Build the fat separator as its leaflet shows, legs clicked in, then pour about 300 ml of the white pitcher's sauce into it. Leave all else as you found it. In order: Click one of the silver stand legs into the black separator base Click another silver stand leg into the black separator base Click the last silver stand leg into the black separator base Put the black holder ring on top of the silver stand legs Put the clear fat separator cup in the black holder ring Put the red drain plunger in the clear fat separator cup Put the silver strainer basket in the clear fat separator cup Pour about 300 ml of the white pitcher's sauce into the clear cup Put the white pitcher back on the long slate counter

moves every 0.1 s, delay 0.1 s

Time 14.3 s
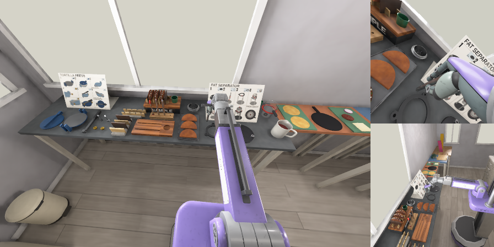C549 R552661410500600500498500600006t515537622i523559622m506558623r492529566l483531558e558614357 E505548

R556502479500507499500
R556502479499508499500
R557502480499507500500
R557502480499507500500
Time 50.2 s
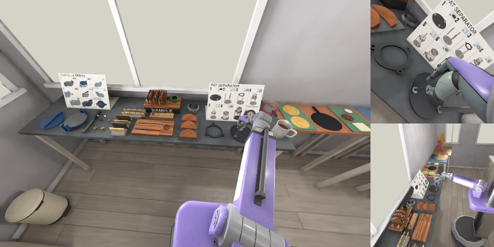C549 R598672386504600501490500599006t514536621i524557622m506556622r492529565l483531558e592622336 E505548

Rt502506499
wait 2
R500499499
R500495499
R498491497
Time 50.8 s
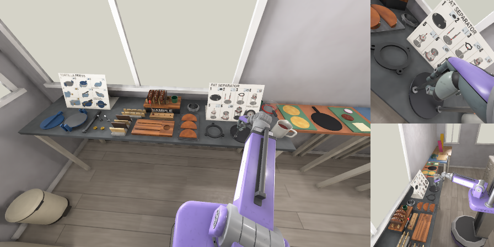C549 R598671386504600500490500599006t514536622i524557622m506556622r492529565l483531558e592622336 E505548

R497488495
R495487494
R496488494
R497492496
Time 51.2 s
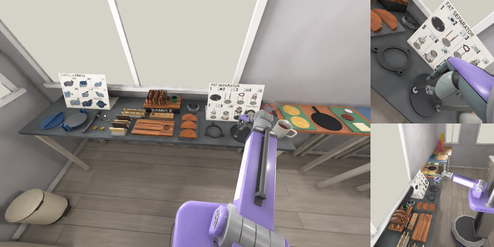C549 R597667384504600500490500599006t515536622i524557622m506556622r492529565l483531558e591618334 E505548

R499496498
hold
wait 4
R502504501
R504509503
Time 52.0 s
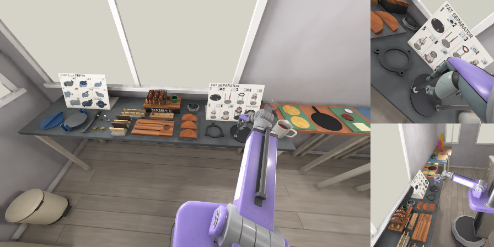C549 R596666384504600500490500599006t515536622i524557622m506556622r492529565l483531558e591618334 E505548

R504510504
R503508504
R502506502
R502505501
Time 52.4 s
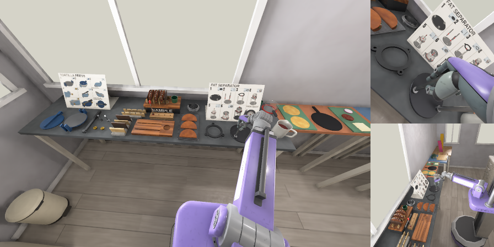C549 R598670386504600500490500599006t515536622i524557622m506556622r492529565l483531558e592621335 E505548

R502504501
R501504500
R500503499
R500503499
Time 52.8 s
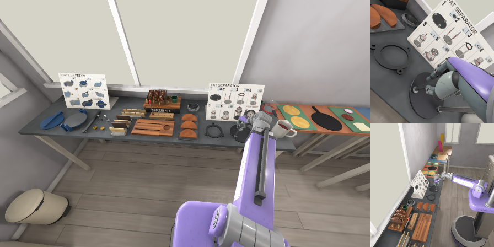C549 R598672386504600500490500599006t515536622i524557622m506556622r492529565l483531558e592623336 E505548

hold
hold
hold
R500503499t503508497
R500506499t503513495i499494498m499497498
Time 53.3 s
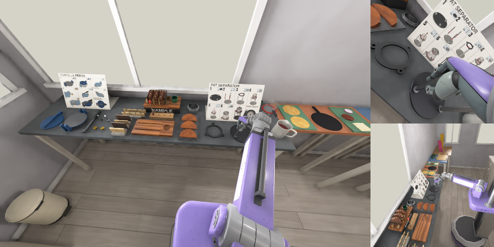C549 R598673386504600500490500599006t515536622i524557622m506556622r492529565l483531558e592623336 E505548

R500508499m499496498l500500501
R500507499t503514495i498491497m500495498r500500498
R500506499l501500500
Rm500496499l501500500
